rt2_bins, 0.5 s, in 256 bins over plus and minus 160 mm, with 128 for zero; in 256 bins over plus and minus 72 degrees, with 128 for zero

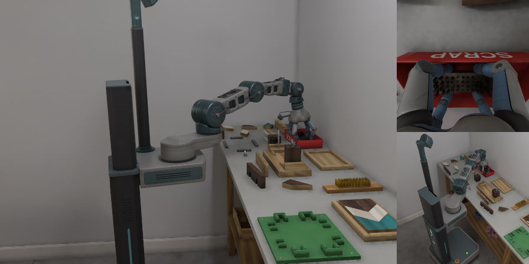R 759 269 888, 18 -3 -98, 81 57 13, 70, tips 0 -44 157, 45 0 157, 0 45 157, -46 0 157. Base. Camera -193 -1597 1407, 21 95 -22, 98 -22 -3

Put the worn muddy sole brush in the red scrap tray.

0 127 126 148 130 128 127 84 128 109 129 148 128 129 128 148 129 109 128 129 128 128 128
